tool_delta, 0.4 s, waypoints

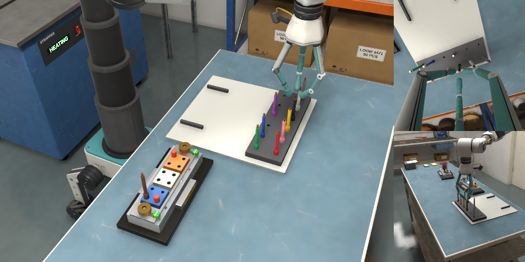R 213 637 838, -1 100 0, 97 1 24, 20, tips 0 -17 199, 14 8 200, -15 8 199. Base. Camera 754, -3 67 74, 100 5 0

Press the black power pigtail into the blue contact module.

R501502510499500500501t500500500i500500500m500500500 B500500500
